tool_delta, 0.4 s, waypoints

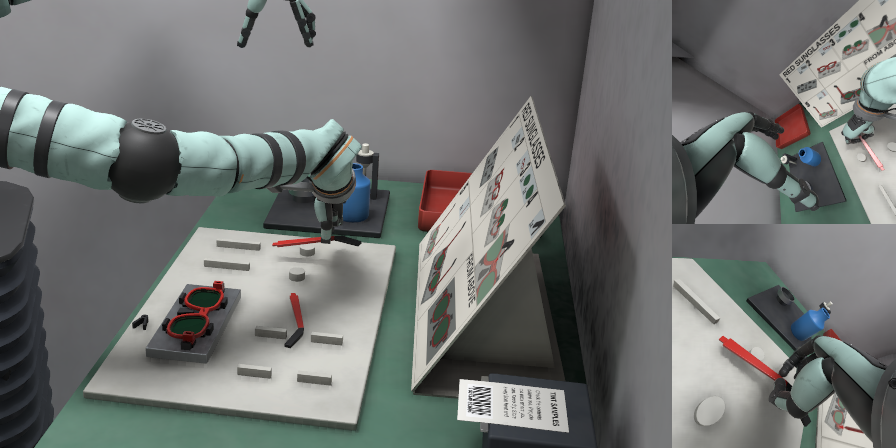R 7 600 1262, 0 100 0, 18 0 98, 0, tips 14 29 90, 16 46 92, 6 38 54. L -80 317 1349, 0 100 0, -98 0 -20, 81, tips 13 10 103, 18 -89 104, 3 -90 105. Base. Camera 1472, 1 41 91, 100 -3 0

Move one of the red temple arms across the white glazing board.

R488423480500500548501t501505498i501497498m500500500 L500500500 B500500500
